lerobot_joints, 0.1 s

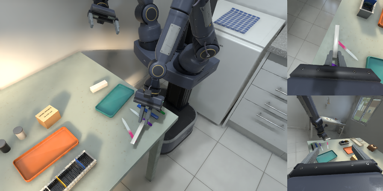R joints 15 0 -3 131 75 60 24, 393 -129 1065, 48 85 -22, 84 -38 38, 110. L joints -38 39 -46 118 133 -7 71, 497 248 848, 45 21 -87, 41 -91 0, 15. Torso joints 462. Camera 848 572 1516, -49 -47 -73, -73 68 5
{"right_j1.pos": 15.3, "right_j2.pos": -0.3, "right_j3.pos": -3.0, "right_j4.pos": 130.7, "right_j5.pos": 74.7, "right_j6.pos": 59.9, "right_j7.pos": 23.6, "right_grip.pos": 100, "left_j1.pos": -37.9, "left_j2.pos": 39.3, "left_j3.pos": -46.1, "left_j4.pos": 118.0, "left_j5.pos": 132.7, "left_j6.pos": -7.0, "left_j7.pos": 71.2, "left_grip.pos": 13, "t1.pos": 461.8}

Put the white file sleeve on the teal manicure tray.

{"right_j1.pos": 12.0, "right_j2.pos": 4.3, "right_j3.pos": -0.1, "right_j4.pos": 123.5, "right_j5.pos": 65.3, "right_j6.pos": 56.2, "right_j7.pos": 34.5, "right_grip.pos": 100, "left_j1.pos": -35.0, "left_j2.pos": 33.7, "left_j3.pos": -40.0, "left_j4.pos": 118.6, "left_j5.pos": 128.9, "left_j6.pos": -8.5, "left_j7.pos": 64.3, "left_grip.pos": 0, "t1.pos": 461.7}
